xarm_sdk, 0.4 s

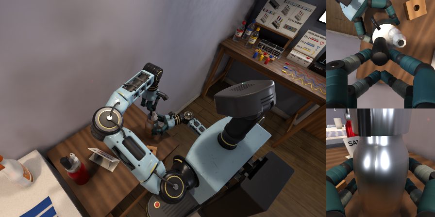R 415 22 93, 37 93 -8, 93 -37 0, 66, tips 18 -41 131, 19 42 131, -19 42 131, -19 -41 131. L 447 23 245, -1 -1 -100, -35 94 0, 20, tips 18 17 131, 19 -19 132, -19 -5 127, -19 6 127. Base. Camera 1 401 951, 43 -46 -77, -63 -77 11
right.set_servo_cartesian([415.2, 22.4, 92.8, 177.9, -85.5, 70.4])
right.set_gripper_position(503)
right.move_thumb(18.5, -40.7, 130.6)
right.move_index(18.6, 41.6, 130.9)
right.move_middle(-18.6, 42.1, 130.7)
right.move_ring(-18.6, -41.5, 130.8)
left.set_servo_cartesian([446.8, 22.6, 245.1, -179.8, -0.5, -159.4])
left.set_gripper_position(152)
left.move_thumb(18.4, 17.0, 131.1)
left.move_index(18.6, -19.1, 131.6)
left.move_middle(-18.6, -5.3, 126.9)
left.move_ring(-18.6, 5.8, 126.9)
base.move(0.0, 0.0, 0.0)

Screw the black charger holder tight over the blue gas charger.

right.set_servo_cartesian([414.9, 22.5, 90.5, 179.4, -85.3, 69.0])
right.set_gripper_position(389)
right.move_thumb(18.3, -14.7, 126.6)
right.move_index(19.6, 3.7, 120.9)
right.move_middle(-17.6, 2.2, 121.6)
right.move_ring(-17.6, -4.6, 120.8)
left.set_servo_cartesian([445.8, 8.0, 244.3, -179.6, -0.1, -204.9])
left.set_gripper_position(37)
left.move_thumb(18.4, -0.1, 124.1)
left.move_index(18.6, 6.9, 119.6)
left.move_middle(-18.6, 4.7, 121.9)
left.move_ring(-18.6, -4.3, 121.9)
base.move(-0.1, -0.1, 0.0)
